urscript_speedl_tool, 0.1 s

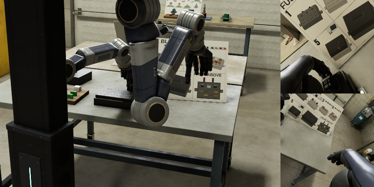R 198 417 1352, 0 100 0, 44 0 90, 96, tips 15 -12 123, 21 106 124, 4 106 125, -13 107 122, -28 104 102. L -27 605 1772, 1 100 2, -28 2 -96, 22, tips 15 -29 124, 24 -66 125, 6 -66 124, -10 -43 56, -22 -41 51. Base. Camera 680, 1 34 94, 100 -3 0

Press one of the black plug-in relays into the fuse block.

speedl(in_tool([0.000, -0.004, -0.001, 0.00, 0.00, 0.00]), a=5) # right
rq_move(0) # right
set_thumb([0.000, 0.000, 0.000]) # right
set_index([0.000, 0.000, 0.000]) # right
set_middle([0.000, 0.000, 0.000]) # right
set_ring([0.000, 0.000, 0.000]) # right
set_little([0.000, 0.000, 0.000]) # right
speedl(in_tool([0.000, 0.010, 0.035, -0.06, -0.01, 0.00]), a=5) # left
rq_move(238) # left
set_thumb([0.008, -0.013, -0.012]) # left
set_index([0.000, 0.013, 0.000]) # left
set_middle([0.000, 0.000, 0.000]) # left
set_ring([0.000, 0.000, 0.000]) # left
set_little([0.000, 0.000, 0.000]) # left
set_base([0.000, 0.000, 0.00])
